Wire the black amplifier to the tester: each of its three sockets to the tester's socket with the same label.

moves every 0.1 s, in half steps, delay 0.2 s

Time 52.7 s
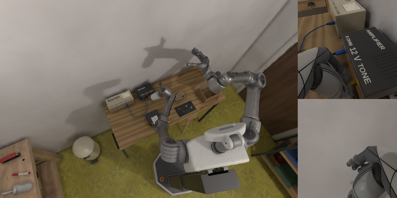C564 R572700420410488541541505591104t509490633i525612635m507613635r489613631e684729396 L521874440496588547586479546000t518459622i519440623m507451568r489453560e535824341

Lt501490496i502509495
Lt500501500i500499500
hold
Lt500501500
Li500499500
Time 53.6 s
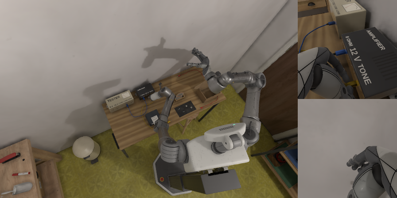C564 R572699420410488542541505591104t509490633i525612635m507613635r489613631e684729396 L521874440496588547586479547002t517463623i519437623m507451568r489453560e535824341

L501494496t500501501m499501507r501502507
L503482492m499500505r501500505
L503466488t500499500r500500503
L509450480500502500500m500499502e490506491
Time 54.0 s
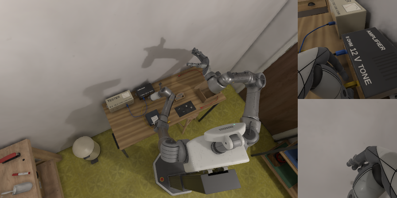C564 R572699420410488541541505591104t509490633i525612635m507613635r489613631e684729396 L521874440496588547586479547008t517467622i518432624m507453577r489457569e535824341

L516442465502508501500
L529454440504518505500m500500501
L541470414506528509500m500500501
L547482401508536510500e479550399
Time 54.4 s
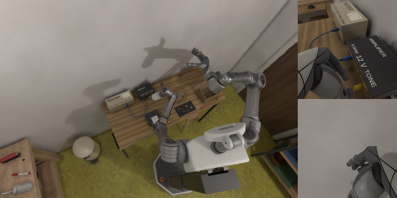C564 R572699420410488541541505591104t509490633i525612635m507613635r489613631e684729396 L523863434497587549588479543008t517467622i518432624m507453579r489457571e533827337

L549484398506538509500e472542399
L549486398506536509500e470532401
L550488401507536507500e469524402
L549492403509536508500e465518404
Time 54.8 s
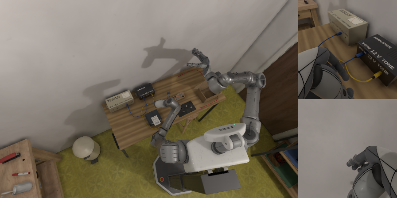C564 R572699419410488541541505591104t509490633i525612635m507613635r489613631e684729396 L534859414504585553597484518008t517467622i518432624m507453580r489457571e529837316

L550494401508538510500e463512405
L551500399506538509500e460504406
L550506401507536507500e456498408
L549520403508536506500e450492409
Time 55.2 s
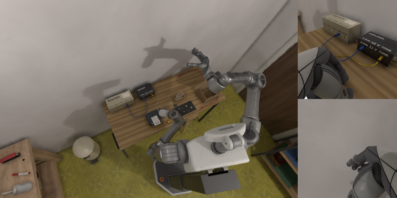C564 R572699420410488541541505591104t509490633i525612635m507613635r489613631e684730396 L545857393513582555599491491008t517467622i518432624m507453580r489457571e522841295

L546532406508536506500e448486412
L541544417508532506500e454482425
L534550431507526504500e460482442
L522544452504518501500
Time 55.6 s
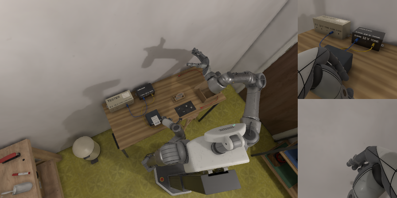C564 R572699420410488541541505591104t509490633i525612635m507613635r489613631e684730396 L555862373522580556594497466008t517467622i518432624m507453580r489457571e512840276

L514532468503512499500
L508516484
hold
L501500498
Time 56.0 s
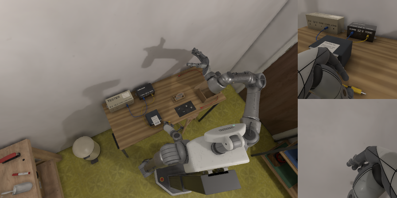C564 R572699420410488541541505591104t509490633i525612635m507613635r489613631e684730396 L560870365528579555589500455008t517467622i518432624m507453580r489457571e506837266

hold
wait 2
L499508512t499503500i499496499
L500520524500502500500t499504500
L502532533
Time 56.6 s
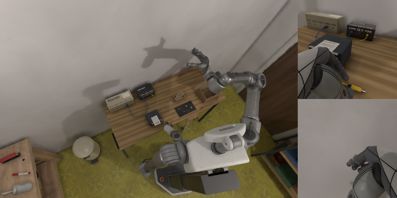C564 R572699420410488541541505591104t509490633i525612635m507613635r489613631e684730396 L560870364528579555589500455008t517467622i518432624m507453580r489457571e506837266

L499538533i500498500e502506533
L499534523t500501500e501504527
L499528512e502502516
L502522501e503500507
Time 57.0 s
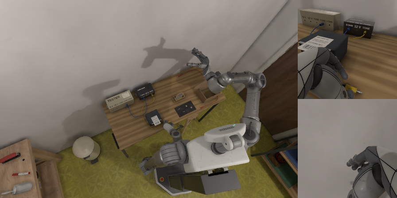C564 R572700420410488542541505591104t509490633i525612635m507613635r489613631e684730396 L560877371528579555589500454014t516470622i518428623m507453580r489457571e507838271

L499518497
L499510497
hold
hold
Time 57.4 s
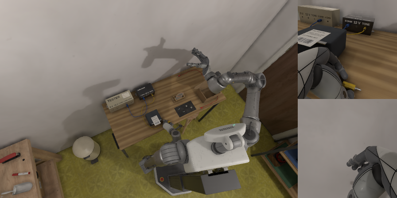C564 R572699420410488541541505591104t509490633i525612635m507613635r489613631e684730396 L560882373529579555589500454014t516471622i518427623m507453580r489457571e507838272

hold
Lt500499501i500501501
Lt500496501i500504501
hold
Lt501496500i501505500
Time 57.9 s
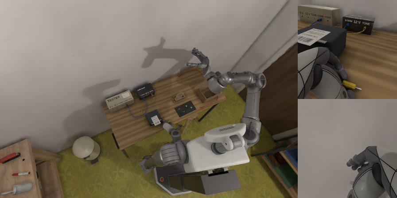C564 R572699420410488542541505591104t509490633i525612635m507613635r489613631e684730396 L560882373529579555589500454014t516471622i518428624m507453580r489457571e507838272

Lt501495500i501505500
Li501505500
Lt501496500i500505500
Lt500496501i499500500
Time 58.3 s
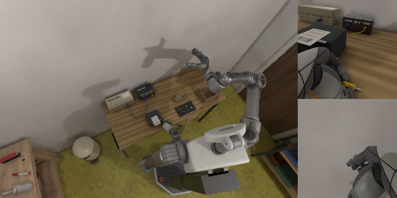C564 R572699420410488542541505591104t509490633i525612635m507613635r489613631e684730396 L560882373529579555589500454006t517465622i519433624m507453580r489457571e507838272

Lt500496499i500505498
Lt501487495i502514493m500500497r500499498
Lt502479491i504522488r500500497
Lt502478490i504521488m500500496r500500497
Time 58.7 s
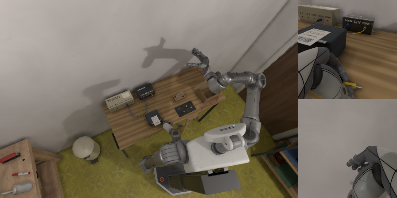C564 R572699420410488542541505591104t509490633i525612635m507613635r489613631e684730396 L560882373529579555589500454002t518462622i519436623m507453580r489457571e507838272

Lt502479491m500500497r500500497
Lt502479490m500500497r500500497
Lt502479490m500500497r500499497
Lt502479490i503519490m500500497r500499497
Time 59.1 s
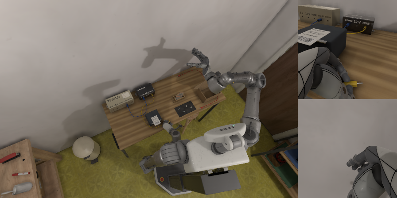C564 R572699420410488542541505591104t509490633i525612635m507613635r489613631e684730396 L560882373528579555589500454000t518460622i521440621m507453575r489456567e507838272

Lt502479490m500500497r500499497
Lt502478490m500500497r500499497
Lt502478490m500500497
Lt502478490m500499497r500499498
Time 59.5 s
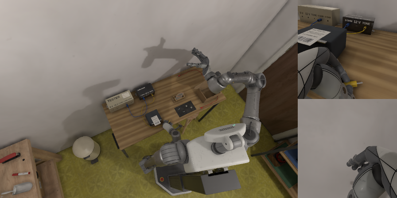C564 R572699420410488542541505591104t509490633i525612635m507613635r489613631e684730396 L560882373528579555589500454000t518461622i519440622m507453571r489455563e507838272

Lt502478490r500499499
Lt502478490i504519489m500499499r500499499
L501498498t502478490
L504486498t502478489
L506470494t502479490i504518490
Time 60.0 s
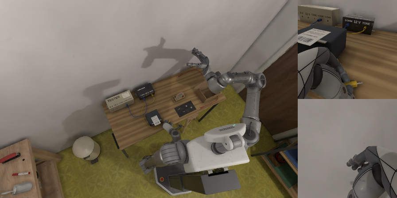C564 R572699420410488541541505591104t509490633i525612635m507613635r489613631e684730396 L560882373528579555589500454000t518461622i519440622m507452568r489454560e507838272

L503448488t501485494i502513494m500499499r500499499e501500496
L499430480500496500500t501490496i502508497e499500494
L485420473499494502500t501489496i502509496e497498486
L469416464496490502500t501486494i502512494e494494477
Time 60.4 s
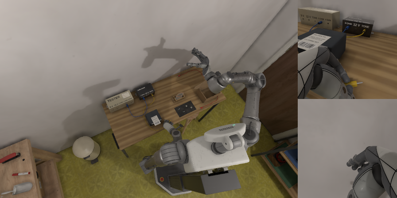C564 R572699420410488541541505591104t509490633i525612635m507613635r489613631e684730396 L561876372529579555589500454000t518460622i519440622m507451568r489453560e507838271

L450420457496486502500t501484493i502514492r500501501e488490471
L435428454496484502500t502482492i503516491e482488466
L422444455496482502500t502480491i504518490e474484460
L411462457497480501500t502478490i504520488e466476458
